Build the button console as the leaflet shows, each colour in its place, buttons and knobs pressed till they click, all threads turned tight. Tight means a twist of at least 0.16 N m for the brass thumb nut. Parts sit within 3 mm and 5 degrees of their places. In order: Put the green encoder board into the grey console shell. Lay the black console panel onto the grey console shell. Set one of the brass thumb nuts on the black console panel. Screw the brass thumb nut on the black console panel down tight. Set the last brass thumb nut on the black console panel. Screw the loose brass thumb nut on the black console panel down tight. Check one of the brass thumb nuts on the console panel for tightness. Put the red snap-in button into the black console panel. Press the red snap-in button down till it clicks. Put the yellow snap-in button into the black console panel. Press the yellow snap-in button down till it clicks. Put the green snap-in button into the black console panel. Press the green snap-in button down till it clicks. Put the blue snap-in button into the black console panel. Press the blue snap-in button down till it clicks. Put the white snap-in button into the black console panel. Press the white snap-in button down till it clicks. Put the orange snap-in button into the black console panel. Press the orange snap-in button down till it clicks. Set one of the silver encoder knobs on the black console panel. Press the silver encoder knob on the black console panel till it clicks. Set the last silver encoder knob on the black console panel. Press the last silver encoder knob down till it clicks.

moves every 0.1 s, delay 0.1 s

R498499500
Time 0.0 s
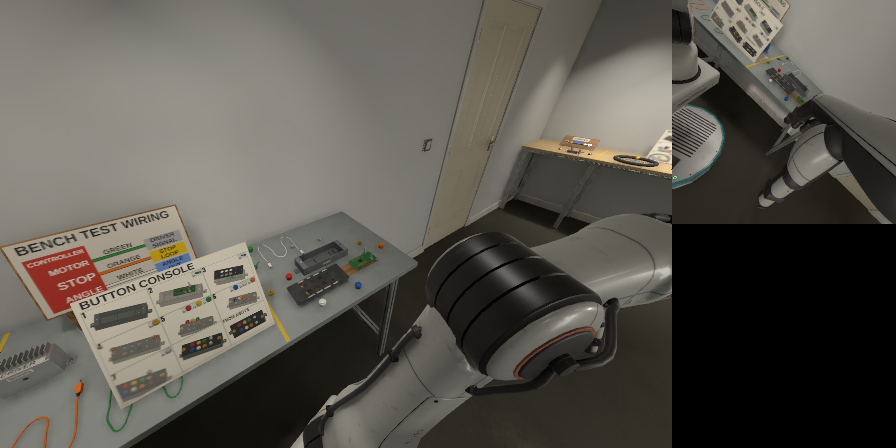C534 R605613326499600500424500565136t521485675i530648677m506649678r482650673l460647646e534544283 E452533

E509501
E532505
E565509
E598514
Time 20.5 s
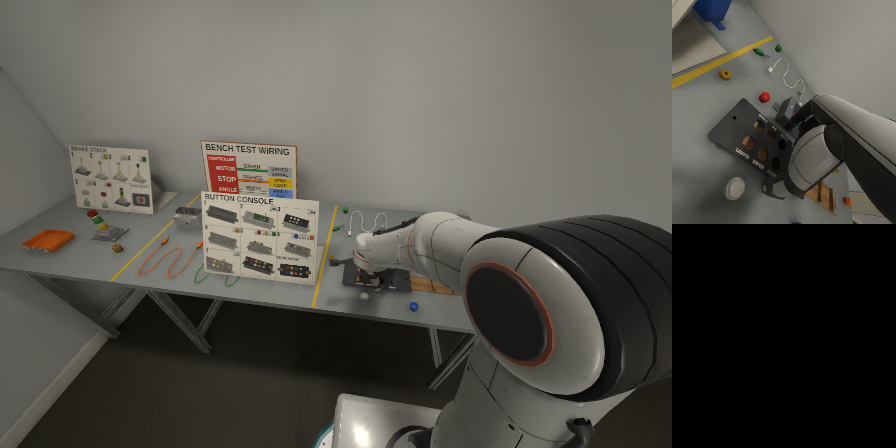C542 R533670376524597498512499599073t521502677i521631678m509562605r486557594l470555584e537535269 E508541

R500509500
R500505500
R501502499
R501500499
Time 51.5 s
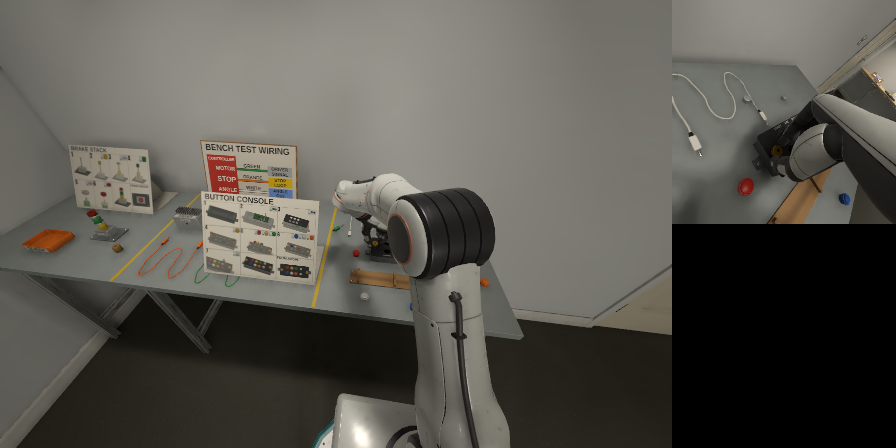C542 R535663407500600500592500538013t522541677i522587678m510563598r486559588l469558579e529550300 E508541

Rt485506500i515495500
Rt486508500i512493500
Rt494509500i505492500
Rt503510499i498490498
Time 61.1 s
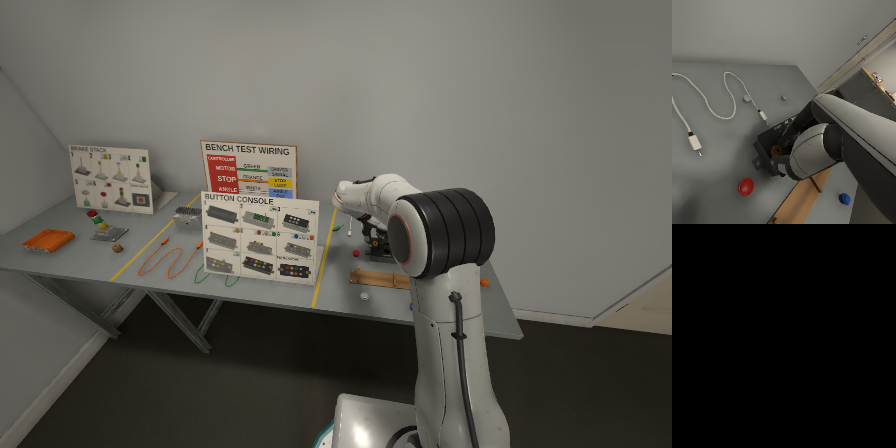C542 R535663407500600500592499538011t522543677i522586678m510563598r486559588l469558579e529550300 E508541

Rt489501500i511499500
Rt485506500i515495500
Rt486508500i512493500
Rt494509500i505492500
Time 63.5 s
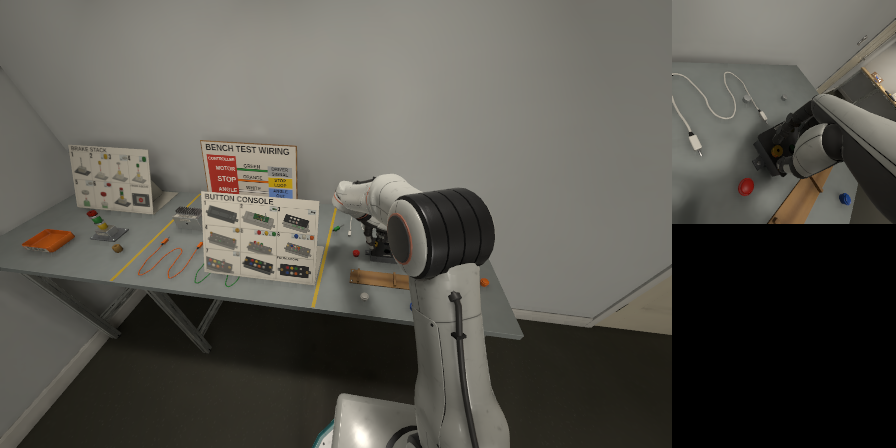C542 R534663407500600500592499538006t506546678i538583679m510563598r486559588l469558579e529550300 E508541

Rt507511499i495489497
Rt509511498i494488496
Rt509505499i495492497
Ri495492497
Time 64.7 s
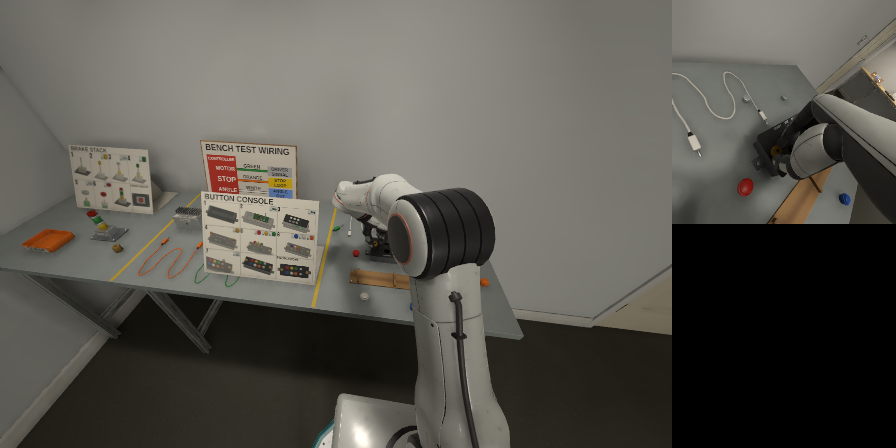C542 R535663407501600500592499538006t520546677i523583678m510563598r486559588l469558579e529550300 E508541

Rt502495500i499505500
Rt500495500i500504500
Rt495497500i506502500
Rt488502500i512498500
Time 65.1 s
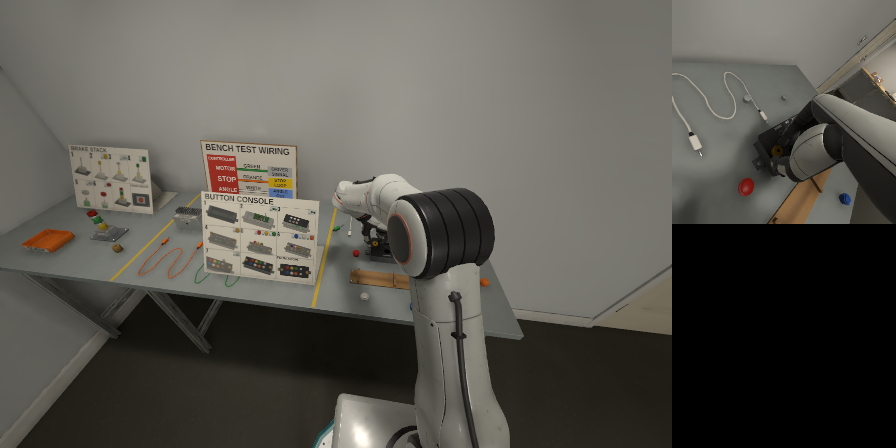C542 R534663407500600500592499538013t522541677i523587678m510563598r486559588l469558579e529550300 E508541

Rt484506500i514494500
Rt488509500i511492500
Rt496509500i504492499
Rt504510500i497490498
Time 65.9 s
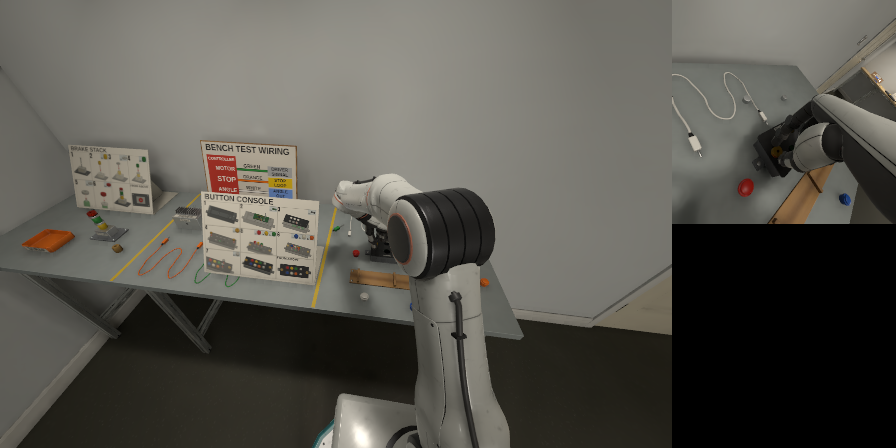C542 R535663407501600500592499538000t509553677i536579679m510563598r486559588l469558579e529550300 E508541

Rt510505499i495492497
Rt511505498i494492496
Rt512506498i494492496
Rt512507497i493491496
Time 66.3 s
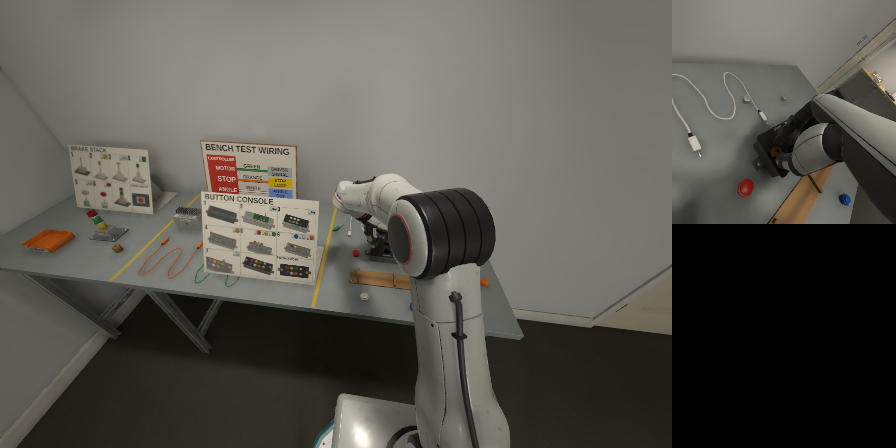C542 R535663407501600500592499538002t513549677i531582679m510563598r486559588l469558579e529550300 E508541

Rt511509497
Ri496489496
Rt503499500i497501500
Rt502496500i499504500
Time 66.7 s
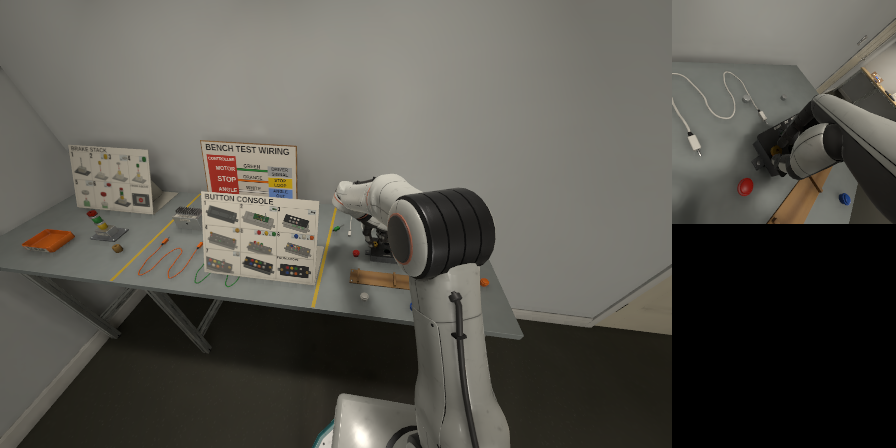C542 R535663407501600500592499538006t522546677i523583678m510563598r486559588l469558579e529550300 E508541

Rt501495500i500505500
Rt497496500i503503500
Rt490500500i509500500
Rt485505500i514496500
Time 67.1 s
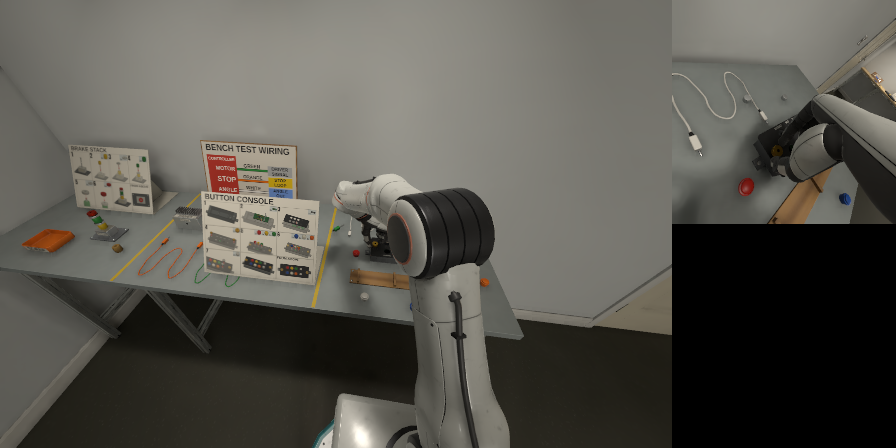C542 R534663407500600500592499538014t520541677i524588678m510563598r486559588l469558579e529550301 E508541

Rt486508500i514493500
Rt493509500i507492500
Rt501510499i499491498
Rt507511499i494489497
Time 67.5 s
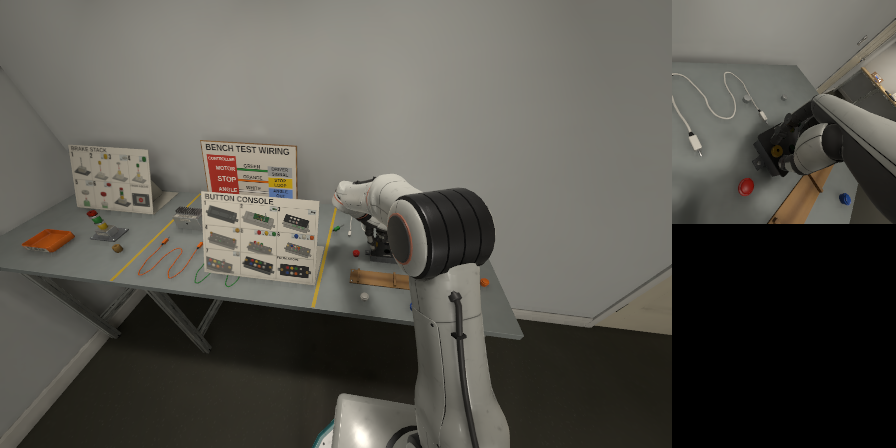C542 R535663407500600500592499538001t505549678i539580679m510563598r486559588l469558579e529550300 E508541

Rt509510499i494488497
Rt509505500i496492498
Rt509504499i495492497
Rt510504499
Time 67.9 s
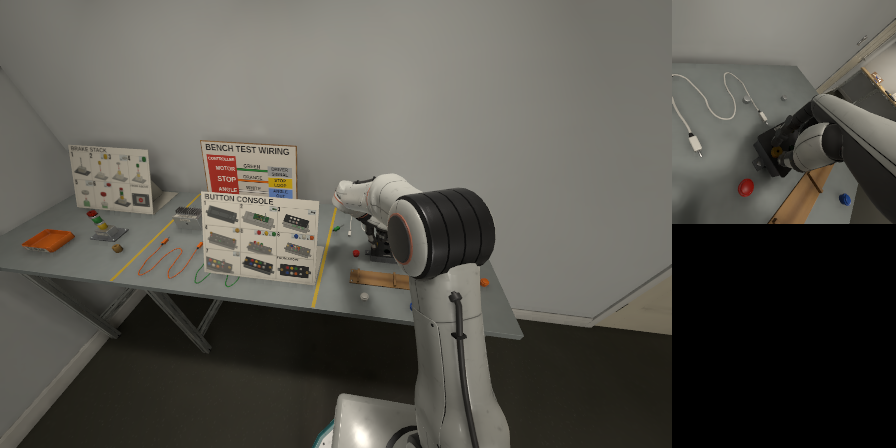C542 R535662407501600500592499538000t509553678i536578679m510563598r486559588l469558579e529550300 E508541

Rt511505498i494492496
Rt511506498i494492496
Rt511507498i493492496
Rt511508497i494491496
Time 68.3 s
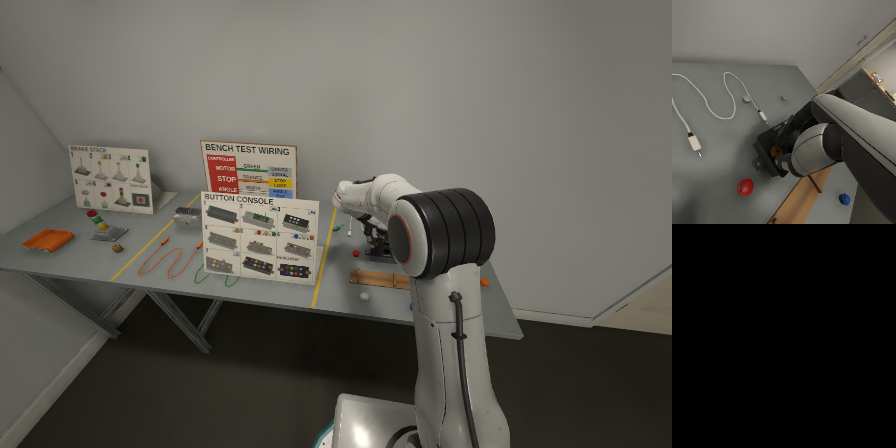C542 R535663407501600500592499538003t515548677i530582679m510563598r486559588l469558579e529550300 E508541

Rt510510497i495490496
hold
Rt503497500i498503500
Rt502494500i500505500
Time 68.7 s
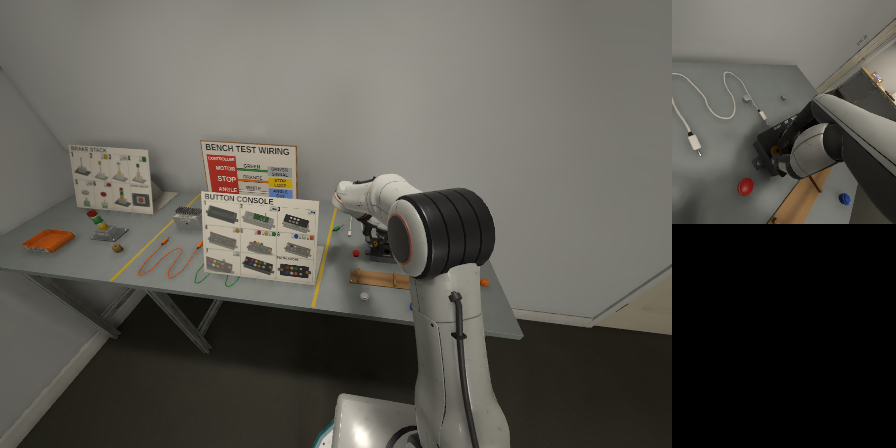C542 R535663407501600500592500538006t521546677i522583678m510563598r486559588l469558579e529550301 E508541

Rt500495500i502505500
Rt493498500i507502500
R501499499t486503500i512497500
Rt484507500i514493500
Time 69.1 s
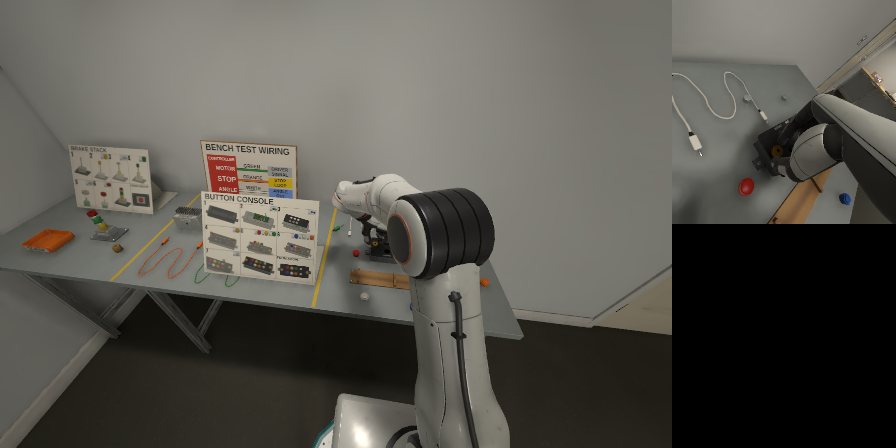C542 R534663407500600500592500538013t518541677i527588678m510563598r486559588l469558579e529550301 E508541

Rt490508500i510492500
Rt498509499i502492499
Rt506511499i496490498
Rt509511499i494489497
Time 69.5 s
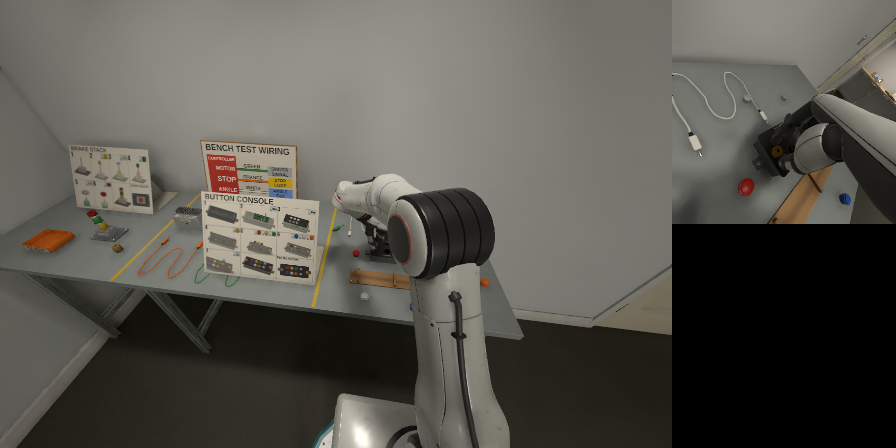C542 R535663407500600500592499538000t506551677i538579678m510563598r486559588l469558579e529550300 E508541

Rt509506500i495491498
Ri496492497
Rt509505499i495493497
Rt510505498i494493496
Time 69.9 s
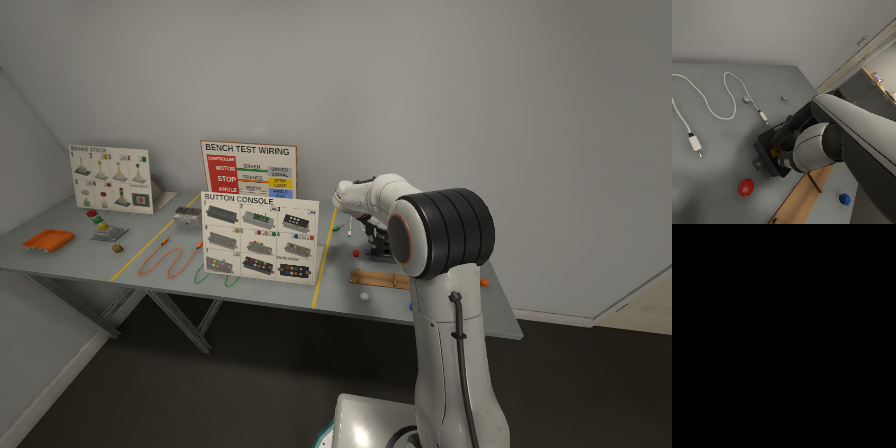C542 R535663407500600500592499538000t509552678i536578679m510563598r486559588l469558579e529550300 E508541

Rt512505498i494493496
Rt512506497i494492496
Rt512508497i494491496
Rt511509497i495490496
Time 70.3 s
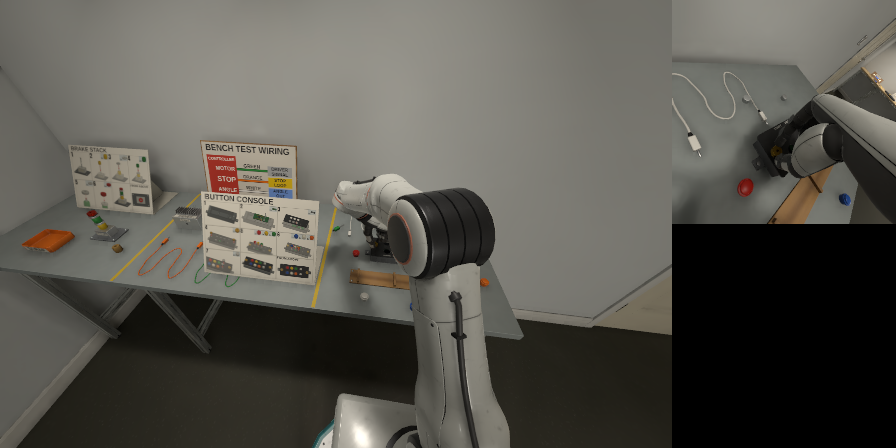C542 R535663407501600500592499538004t516548677i528582678m510563598r486559588l469558579e529550301 E508541

Ri497490497
Rt504498500i498501500
Rt502495500i499505500
Rt501495500
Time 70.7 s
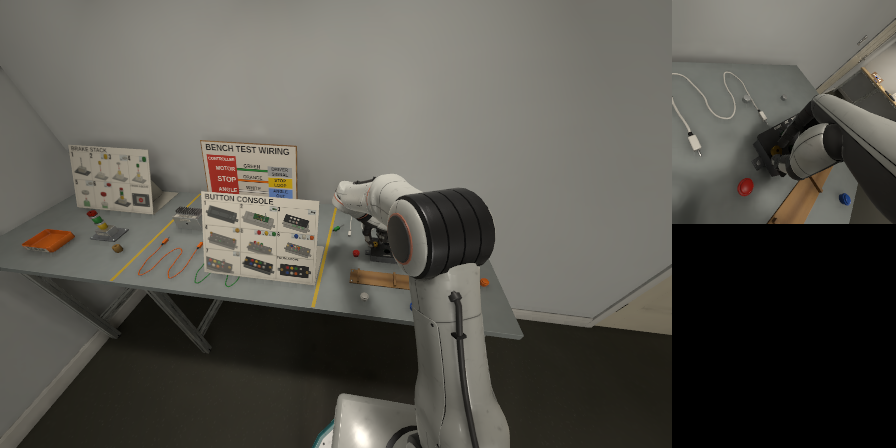C542 R535663407501600500592499538008t521545677i523584678m510563598r486559588l469558579e529550301 E508541

Rt496497500i504503500
Rt489501500i511499500
Rt485506500i515495500
Rt486508500i512493500
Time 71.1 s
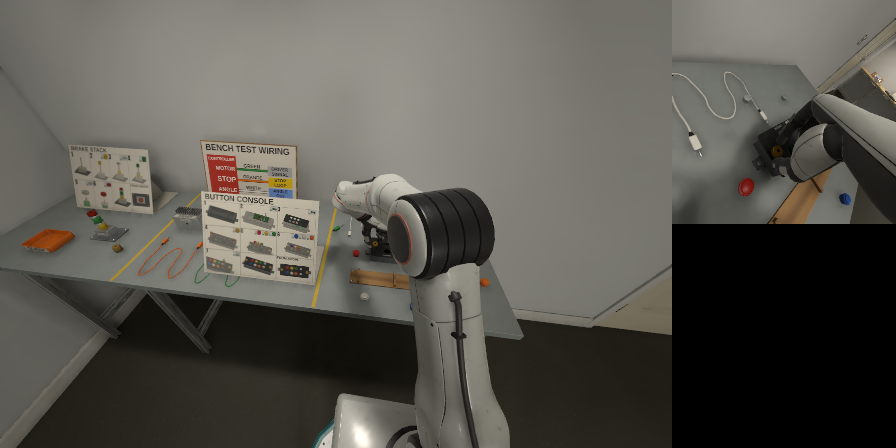C542 R535663407500600500592499538012t514542677i531587678m510563598r486559588l469558579e529550301 E508541

Rt494509500i505492500
Rt503510499i498490498
Rt509511499i494488497
Rt510507500i494491498
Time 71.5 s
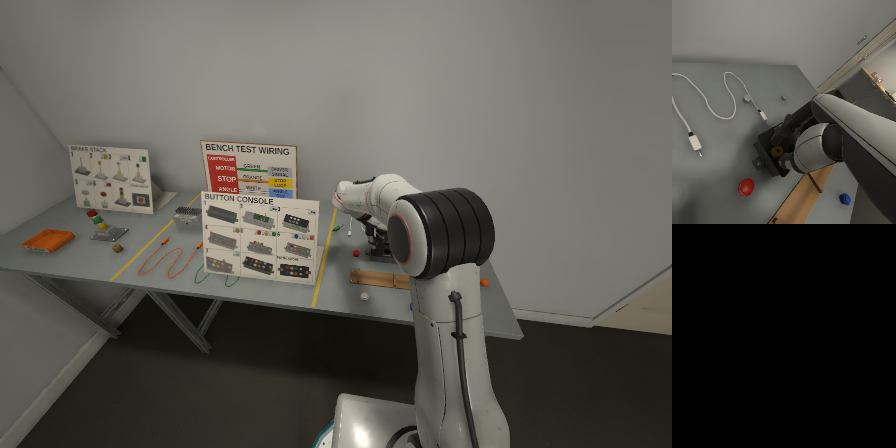C542 R535663407501600500592499538000t507553677i538578678m510563598r486559588l469558579e529550300 E508541

Rt509505500
Rt509504499i495492497
Rt510505498i495492496
Rt511505498i494492496
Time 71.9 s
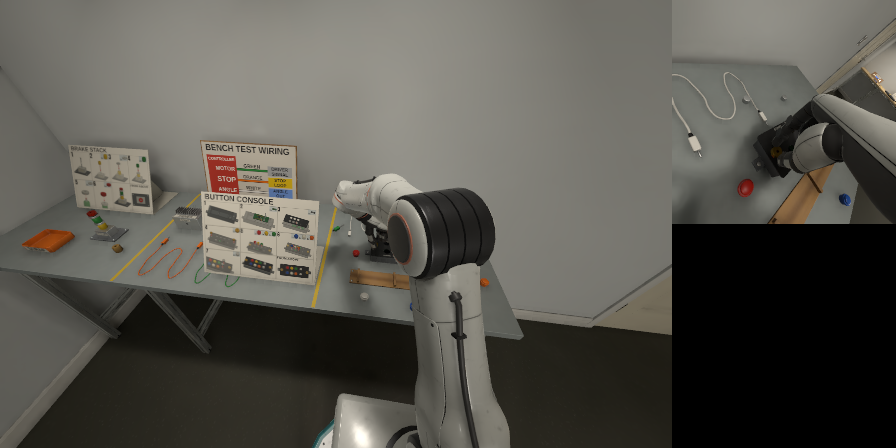C542 R535663407501600500592499538000t510551677i534579679m510563598r486559588l469558579e529550300 E508541

Rt512506498i494492496
Rt512507498i494491496
Rt511509497i495490496
Rt509510497i496490496
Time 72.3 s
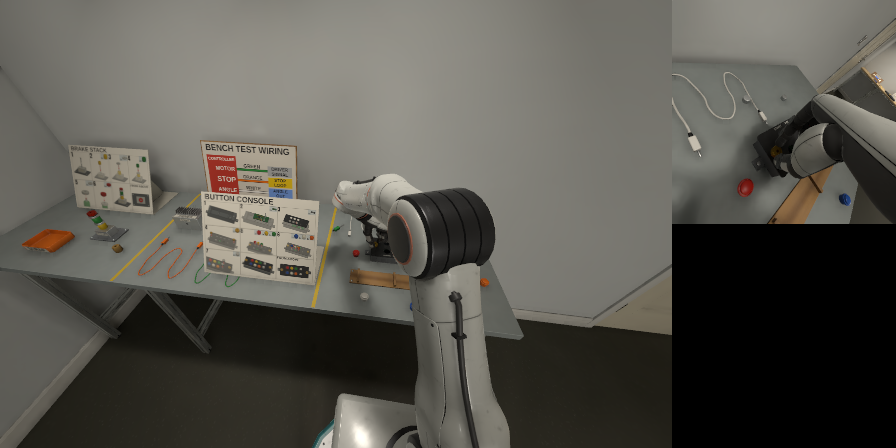C542 R535663407501600500592499538005t518547677i527583679m510563598r486559588l469558579e529550301 E508541

Rt504499500i496501500
R500500499t502496500i498503500
Rt502495500i500505500
Rt499496500i503504500
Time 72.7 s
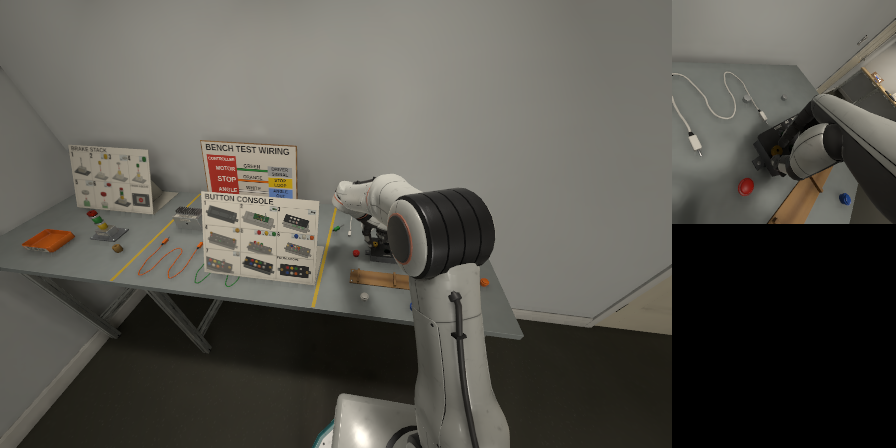C542 R534663407500600500592500538010t522544677i522585679m510563598r486559588l469558579e529550301 E508541

Rt492499500i509501500
R501499499t485504500i513496500
Rt485508500i514493500
Rt491509500i508492500
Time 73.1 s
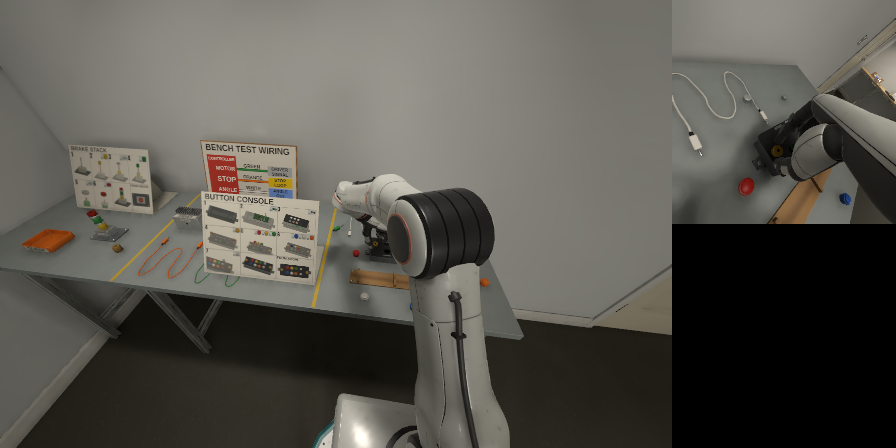C542 R534663407500600500592499538010t511543678i534585679m510563598r486559588l469558579e529550301 E508541

Rt500509499i501491498
Rt507511499i495489497
Rt509511499i494488497
Rt509505500i495492498
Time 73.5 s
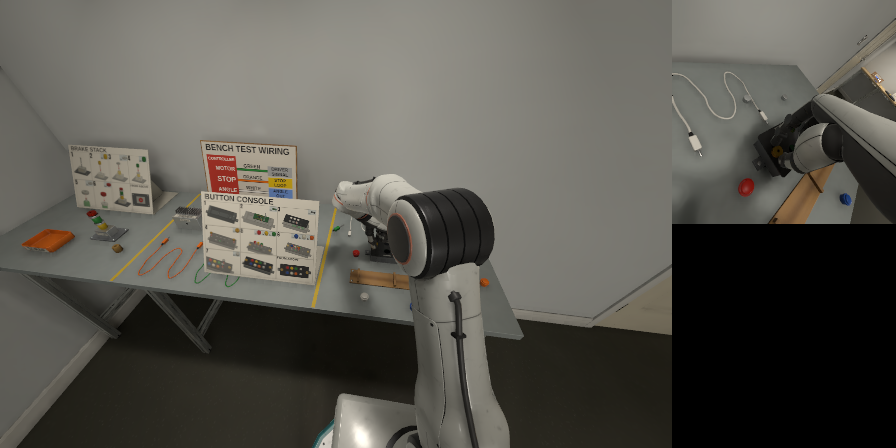C542 R535663407500600500592499538000t508553677i538578678m510563598r486559588l469558579e529550301 E508541

Ri495492497
Rt510504499i494493497
Rt510505498i494492496
Rt511506498i493492496
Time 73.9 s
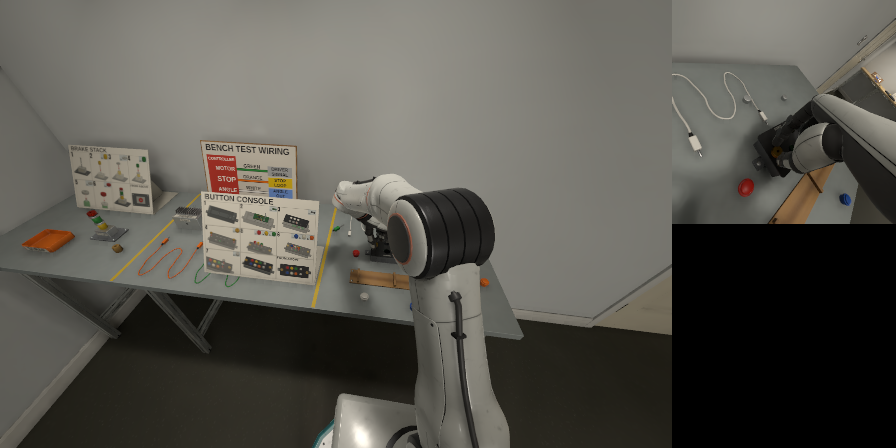C542 R535663407501600500592499538000t511550678i534580679m510563598r486559588l469558579e529550301 E508541

Rt511507497i493491496
Rt511509497i494490496
Rt510510497i496490496
Rt508511497
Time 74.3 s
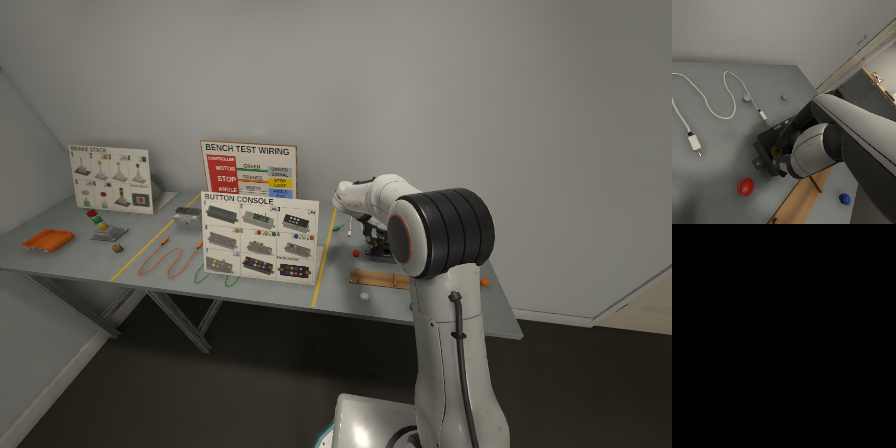C542 R535663407501600500592499538006t519546677i525583679m510563598r486559588l469558579e529550301 E508541

Rt502498500i498502500
Rt501495500i499505500
Rt500495500i501505500
Rt495497500i506502500
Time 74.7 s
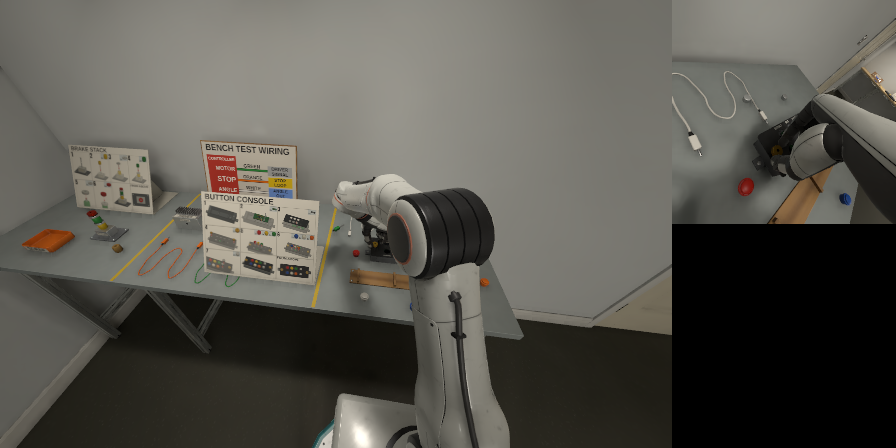C542 R535663407500600500592500538011t522543678i522586678m510563598r486559588l469558579e529550301 E508541

Rt488502500i512498500
Rt484506500i514494500
Rt488509500i511492500
Rt496509499i503492499
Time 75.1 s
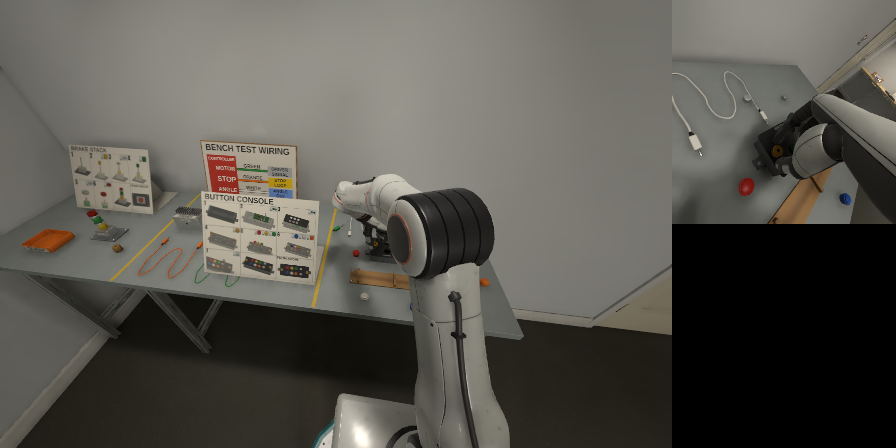C542 R534663407500600500592499538008t508545678i537584679m510563598r486559588l469558579e529550301 E508541

Rt505510499i497490498
Rt509511499i494489497
Rt509506500i495491498
Rt508505499i495492497
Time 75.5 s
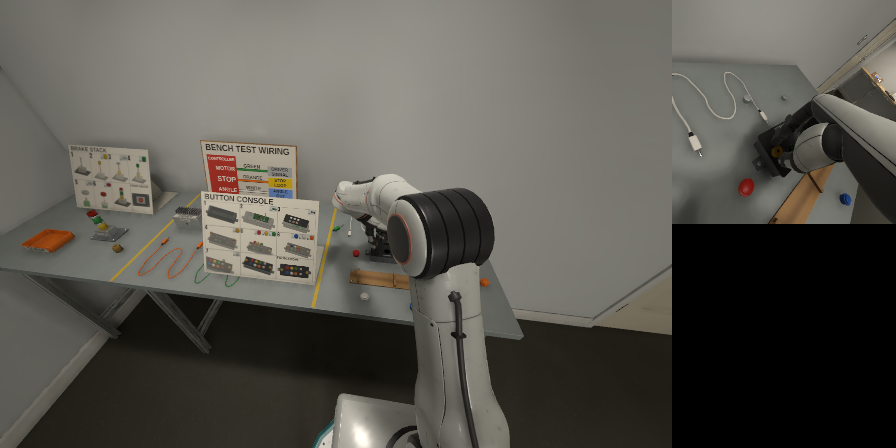C542 R535663407500600500592499538000t508553677i537578678m510563598r486559588l469558579e529550301 E508541

Rt509505499i495492497
Rt510505498i494492496
Rt511506498i494492496
Rt512507498i494492496
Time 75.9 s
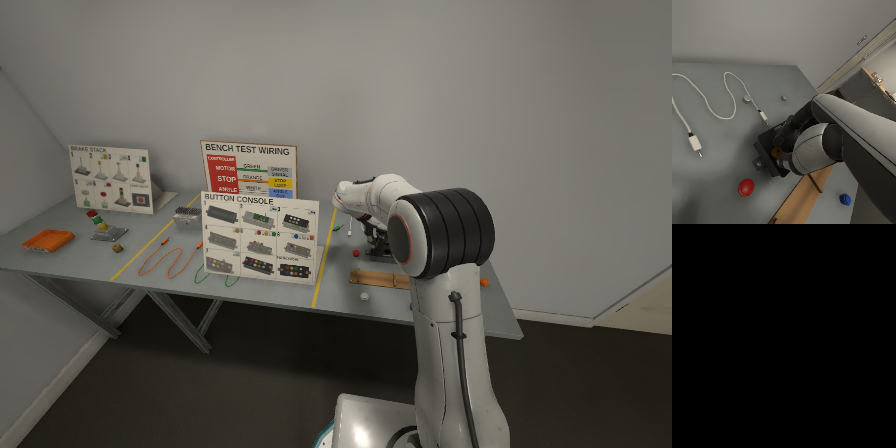C542 R535663407501600500592499538001t511550677i533581679m510563598r486559588l469558579e529550301 E508541

Rt512508498i494491496
Rt511509497i495490496
Ri496489497
Rt504498500i497501500
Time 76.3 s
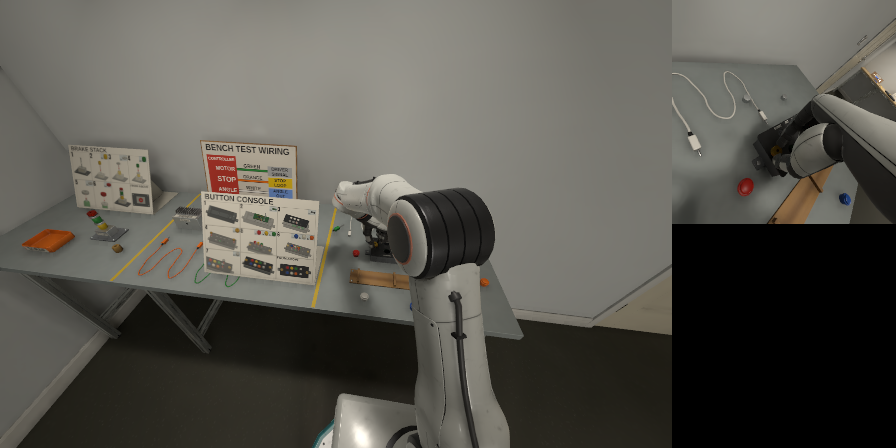C542 R535663407501600500592499538006t520546677i524583678m510563598r486559588l469558579e529550301 E508541

Rt503496500i499504500
Rt501495500i500505500
Rt497496500i504503500
Rt490500500i510500500
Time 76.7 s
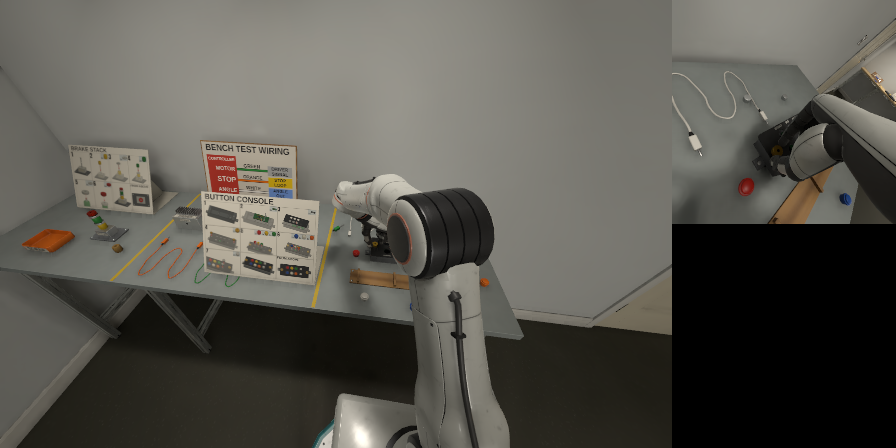C542 R534663407500600500592500538012t522542677i522587679m510563598r486559588l469558579e529550301 E508541

Rt485505500i514495500
Rt486508500i513493500
Rt493508500i507492499
Rt501510499i499491498
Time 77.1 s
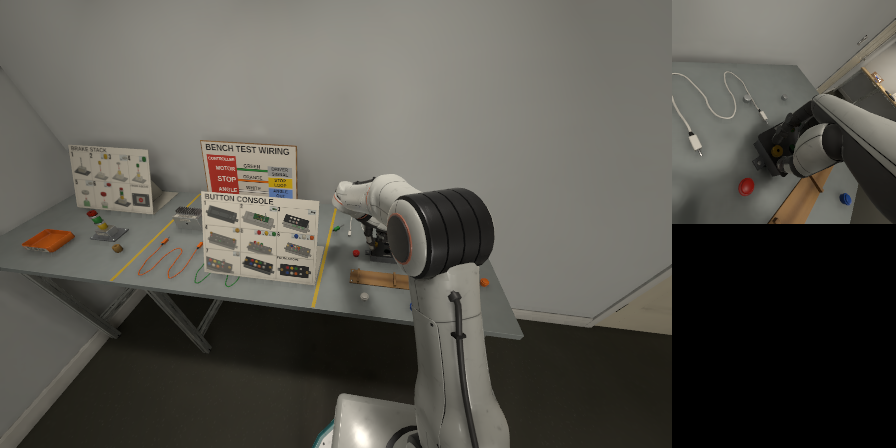C542 R534663407500600500592499538005t506547678i539582679m510563598r486559588l469558579e529550301 E508541

Rt507511499i494489497
Rt509510499i494489497
Rt509505500i495492498
Rt509505499
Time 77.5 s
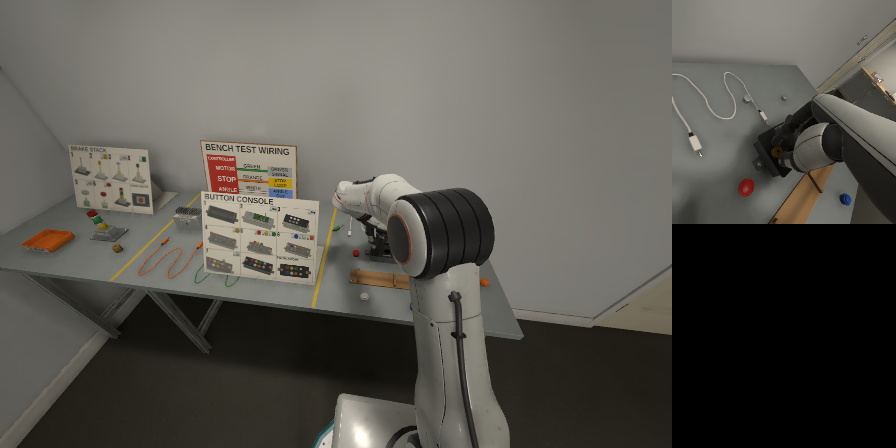C542 R535663407501600500592499538000t508553677i536578678m510563598r486559588l469558579e529550301 E508541

Rt510505499i495493497
Rt511505498i494492496
Rt511506498i493492496
Rt512507497i494491496
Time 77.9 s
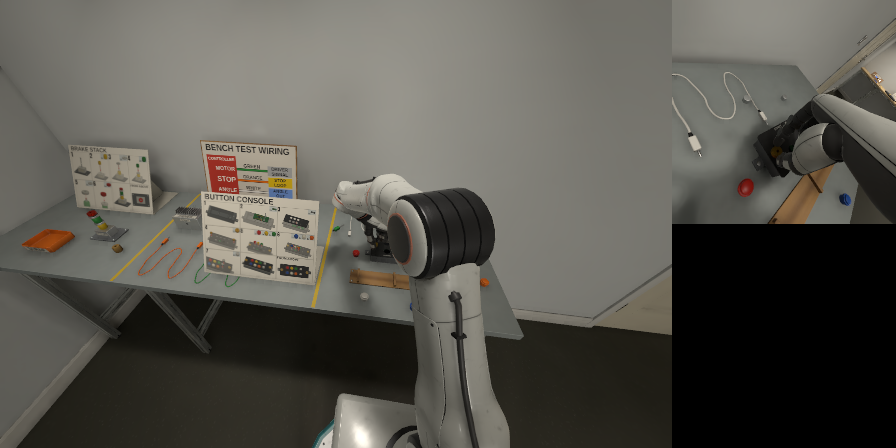C542 R535663407501600500592499538002t512550677i532581679m510563598r486559588l469558579e529550301 E508541

Rt511508497i494490496
Rt511510497
hold
Rt502497500i498503500
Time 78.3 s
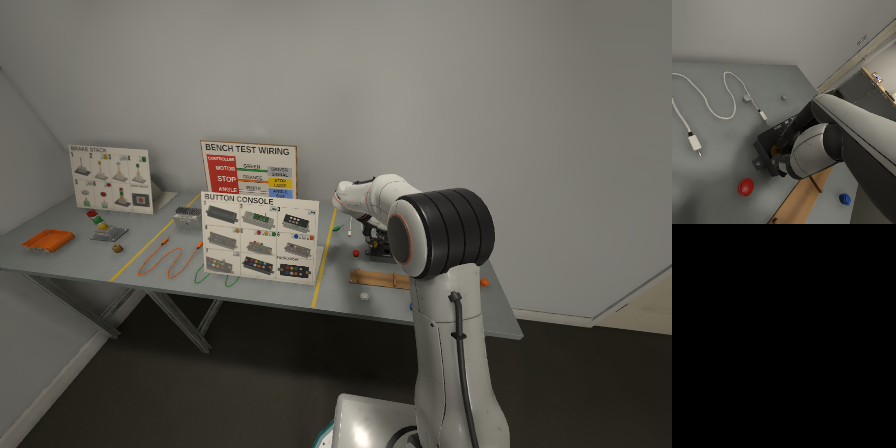C542 R535663407501600500592499538006t521546677i523583678m510563598r486559588l469558579e529550301 E508541

Rt501495500i499505500
Rt499495500i501505500
Rt493498500i507502500
Rt487503500i513497500
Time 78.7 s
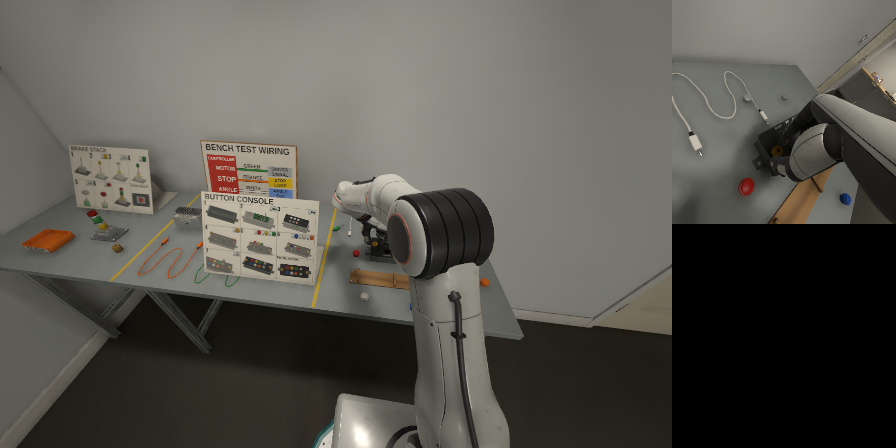C542 R534663407500600500592500538013t522541677i523588678m510563598r486559588l469558579e529550301 E508541

Rt484507500i514493500
Rt489508500i509492500
Rt498509500i502492499
Rt506511499i496490498
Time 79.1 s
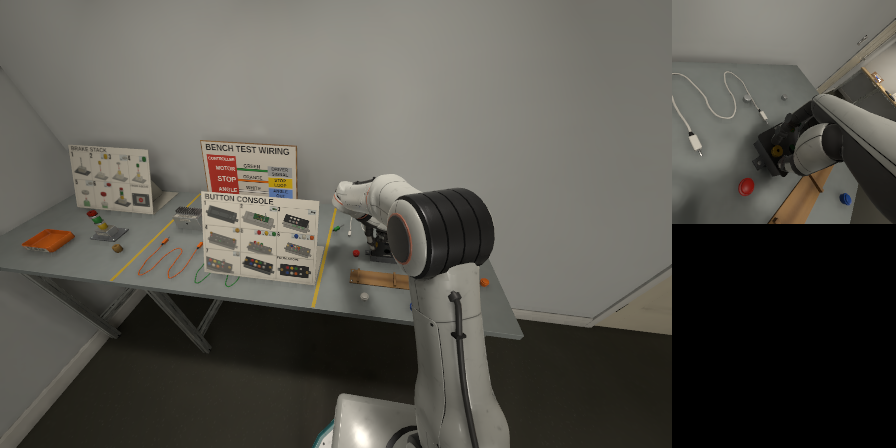C542 R534663407500600500592499538003t505548678i539581679m510563598r486559588l469558579e529550301 E508541

Rt509511499i494488497
Rt509506499i495491497
Rt509505499
Rt509504499i495492497
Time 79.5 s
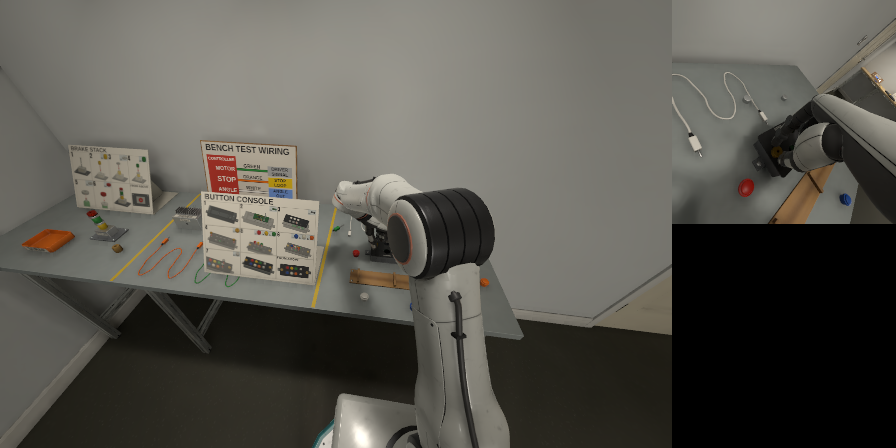C542 R535663407501600500592499538000t509553677i536579679m510563598r486559588l469558579e529550301 E508541

Rt510505498i494492496
Rt511505498i493492496
Rt511507498i493492496
Rt511508497i494491496
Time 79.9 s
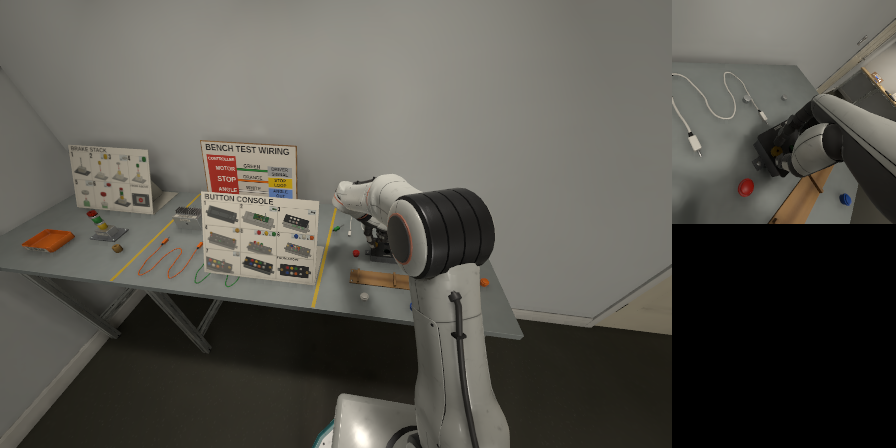C542 R535663407501600500592499538003t514548677i530582679m510563598r486559588l469558579e529550301 E508541

Rt510510497i495490496
Rt509510497
Rt503498500i498501500
Rt502495500i500504500
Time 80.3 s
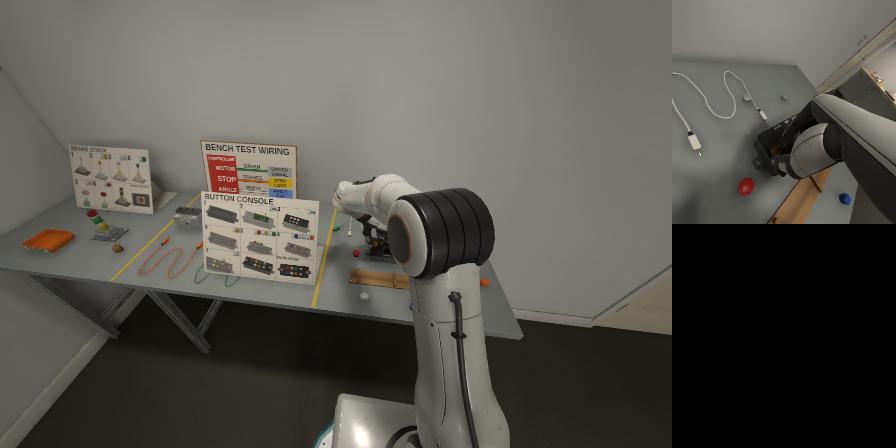C542 R535663407501600500592500538006t522546677i522583678m510563598r486559588l469558579e529550301 E508541

Rt500495500i500505500
Rt496497500i505503500
Rt489501500i511499500
Rt484505500i514495500
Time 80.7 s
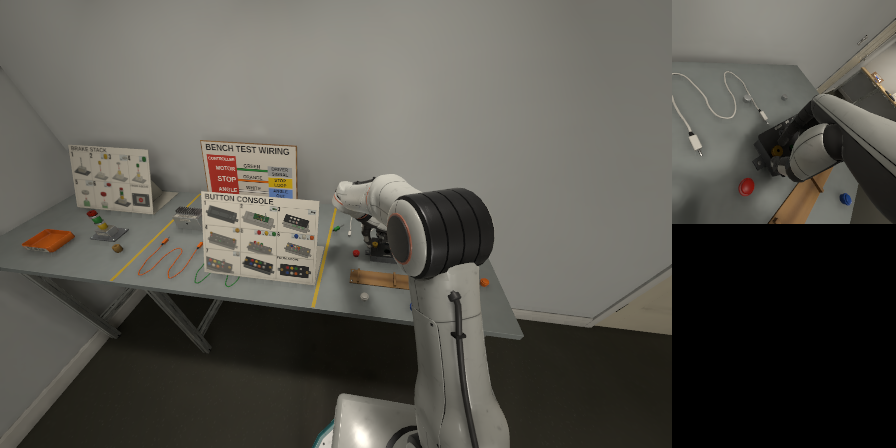C542 R534663407500600500592500538013t520541677i526588678m510563598r486559588l469558579e529550301 E508541

Rt486508500i512493500
R501500499t494509500i505492500
Rt503510499i498490498
Rt509511499i494488497
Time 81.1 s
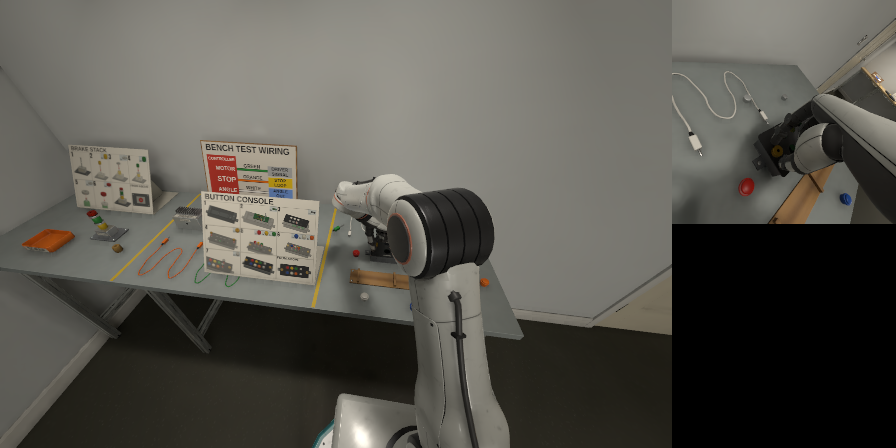C542 R535663407500600500592499538000t505550678i539580679m510563598r486559588l469558579e529550301 E508541

Rt510507499i494491497
hold
Rt509505499i495492497
Rt510505499i495492497
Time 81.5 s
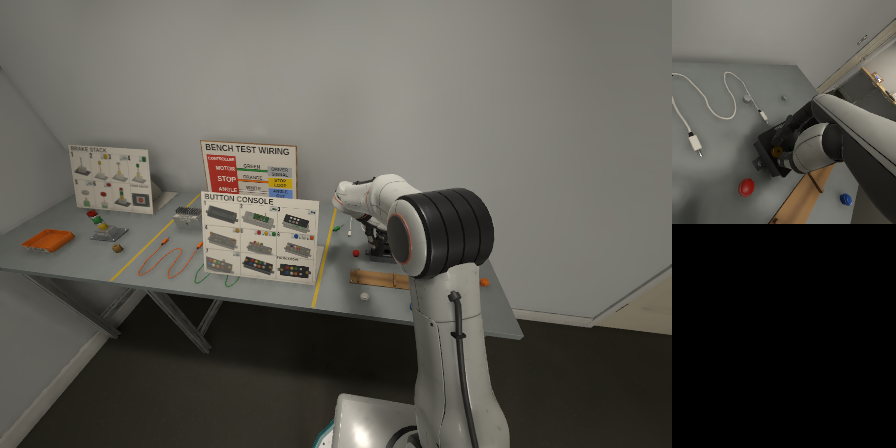C542 R535663407501600500592499538000t509552677i536579679m510563598r486559588l469558579e529550301 E508541

Rt511506498i494492496
Rt512507498i494492496
Rt512508498i494491496
Rt511509497i495490496
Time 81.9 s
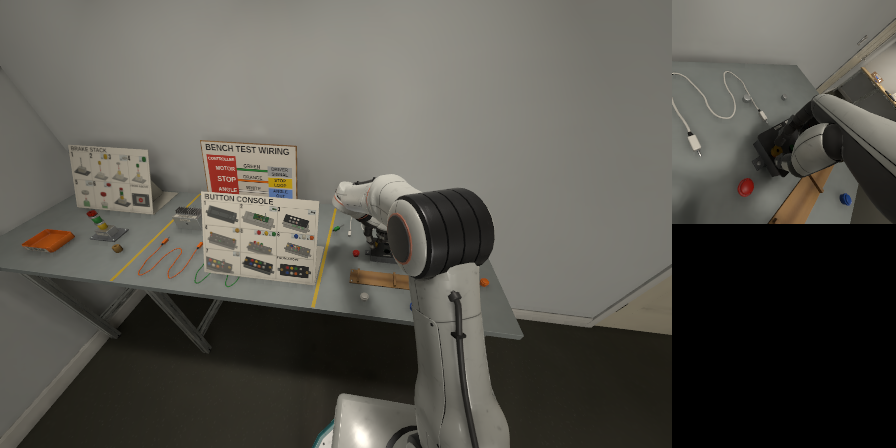C542 R535663407501600500592499538004t515548677i529583679m510563598r486559588l469558579e529550301 E508541

Rt510510497i496489496
Rt505498500i497500500
Rt503496500i498503500
Rt502495500i499505500
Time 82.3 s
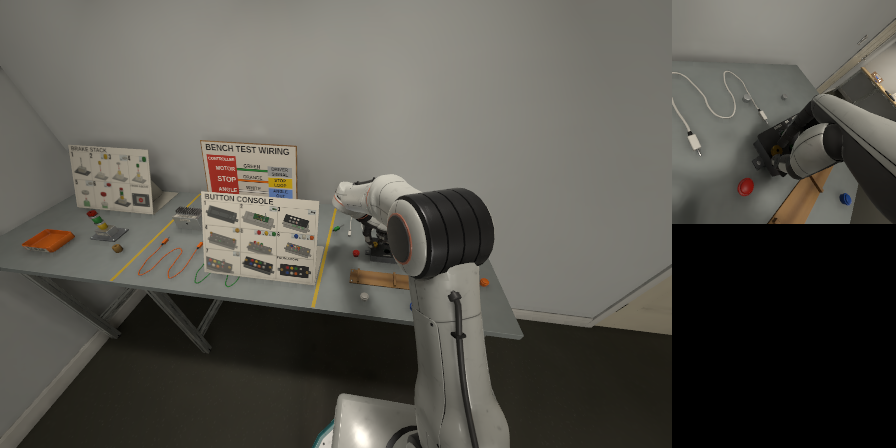C542 R535663407501600500592499538008t521545678i523584679m510563598r486559588l469558579e529550301 E508541

Rt498497500i502503500
Rt491499500i508501500
Rt486504500i514496500
Rt485508500i514493500
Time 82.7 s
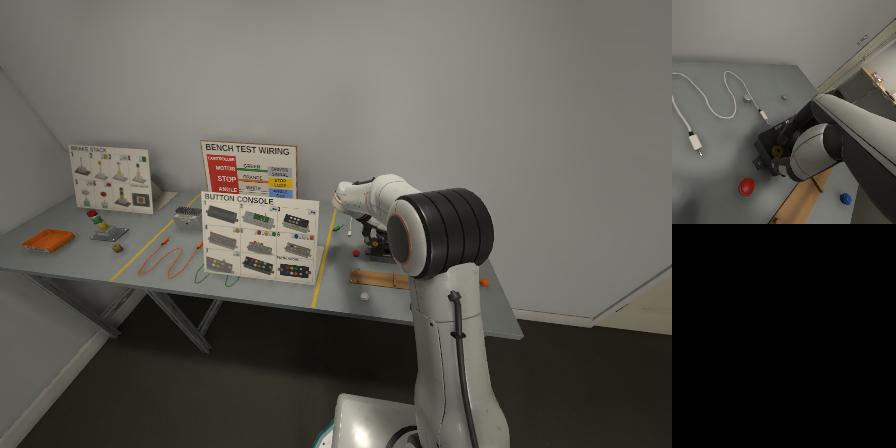C542 R534663407500600500592499538013t516541678i528587679m510563598r486559588l469558579e529550301 E508541

Rt491509499i508492499
Rt500509499i501491498
Rt507511499i495489497
Rt509511499i494489497
